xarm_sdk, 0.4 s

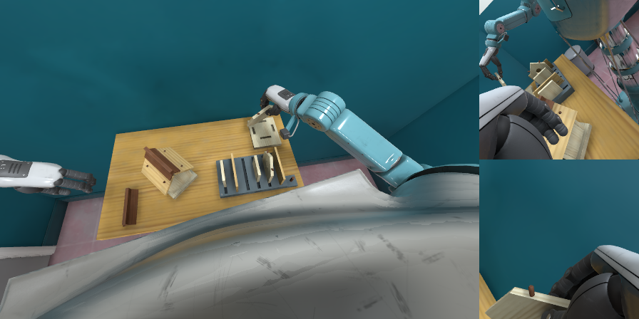R 457 -226 208, 37 8 -93, 89 24 38, 5, tips 15 36 124, 22 56 125, 3 56 126. L 327 338 239, 0 0 -100, 10 99 0, 38, tips 15 -20 124, 21 -73 125, 4 -73 125. Base. Camera 95 -18 651, 42 -13 -90, -29 -96 0
right.set_servo_cartesian([456.9, -226.2, 208.0, 157.7, 0.7, 104.6])
right.set_gripper_position(44)
right.move_thumb(15.4, 36.1, 124.1)
right.move_index(21.6, 55.8, 125.0)
right.move_middle(3.5, 56.2, 125.6)
left.set_servo_cartesian([327.1, 338.4, 238.9, -179.9, 0.0, 174.0])
left.set_gripper_position(335)
left.move_thumb(15.3, -20.3, 124.3)
left.move_index(21.1, -73.1, 125.4)
left.move_middle(4.2, -73.1, 125.2)
base.move(0.0, 0.0, 0.0)

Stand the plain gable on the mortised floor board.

right.set_servo_cartesian([489.8, -253.0, 158.1, 153.1, -2.5, 88.9])
right.set_gripper_position(0)
right.move_thumb(16.8, 50.7, 118.9)
right.move_index(20.7, 46.3, 121.6)
right.move_middle(4.0, 51.3, 122.9)
left.set_servo_cartesian([327.2, 338.4, 238.8, -179.9, 0.0, 174.0])
left.set_gripper_position(336)
left.move_thumb(15.3, -20.2, 124.3)
left.move_index(21.1, -73.8, 125.5)
left.move_middle(4.2, -73.1, 125.4)
